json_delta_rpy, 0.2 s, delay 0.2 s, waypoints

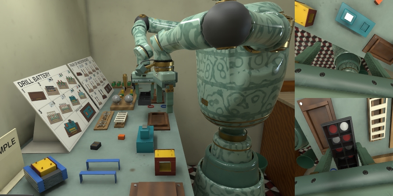R 390 -141 914, 0 0 -100, 97 -26 0, 58. L 378 130 961, 0 0 -100, 0 -100 0, 110. Base. Camera 585 813 1198, -20 -94 -29, -97 22 -3

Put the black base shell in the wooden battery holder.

{"right": {"position": {"x": -8.1, "y": 7.4, "z": -0.8}, "rotation": {"roll": 0.4, "pitch": 0.1, "yaw": -0.2}, "grip": 0.43}, "left": {"position": {"x": -0.2, "y": -0.5, "z": 0.0}}, "base": {"forward": 0.2, "left": -0.4, "turn_left": 0.0}}
